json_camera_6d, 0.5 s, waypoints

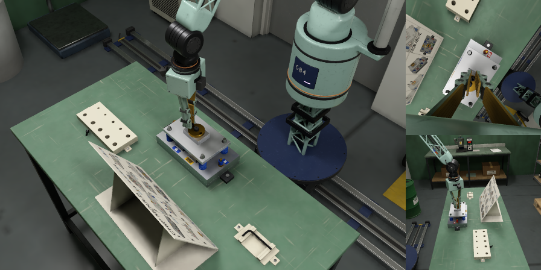R -49 -51 1442, 1 67 74, 43 -67 60, 12. Base. Camera 1198, -1 -66 -75
{"arm": {"position": [-0.049, -0.051, 1.442], "rotation": [-0.904, -0.311, 0.294, 0.428, -0.675, 0.601], "gripper": 0.012}, "base": [0.000, 0.000, 0.000]}

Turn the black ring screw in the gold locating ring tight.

{"arm": {"position": [-0.042, -0.055, 1.446], "rotation": [-0.294, -0.711, 0.639, 0.956, -0.227, 0.187], "gripper": 0.000}, "base": [0.000, 0.000, 0.000]}
